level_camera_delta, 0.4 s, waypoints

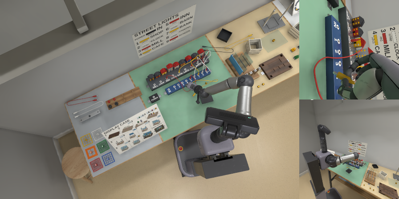R 169 1616 554, 8 90 43, -88 -14 45, 2, tips 16 28 91, 17 46 93, 5 38 52, -9 36 47. Base. Camera 1687, -9 96 27, 100 9 0

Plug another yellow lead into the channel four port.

R486494542550477490498t501512493i500489492m500500500r500500500 B500500500
